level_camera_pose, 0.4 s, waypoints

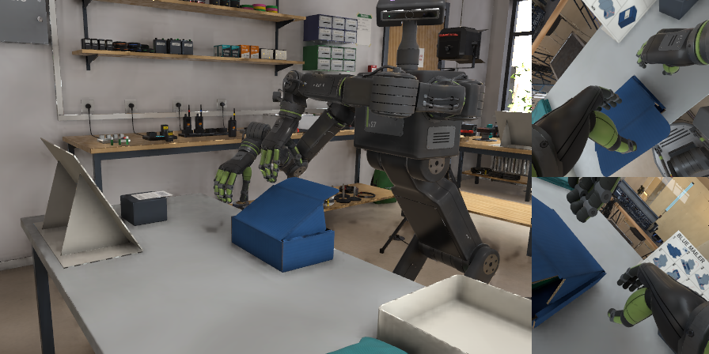R -84 314 1251, -9 99 -14, -56 -17 -81, 50, tips 15 15 124, 21 80 126, 4 81 125, -12 82 121, -27 83 109. L 51 214 1172, 32 93 16, 83 -36 42, 81, tips 15 1 125, 21 -95 126, 4 -95 126, -13 -96 122, -28 -95 107. Base. Camera 1202, 0 20 98, 100 -1 0
R479578563491599486444483419050t500500500i500500500m500500500r500500500l500500500 L513553543532593516583464542081t500500500i500500500m500500500r500500500l500500500 B500500500

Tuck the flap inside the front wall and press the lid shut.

R472584548496599487471486405052t500498500r500501500 L513553543532593516584464542081l500499500
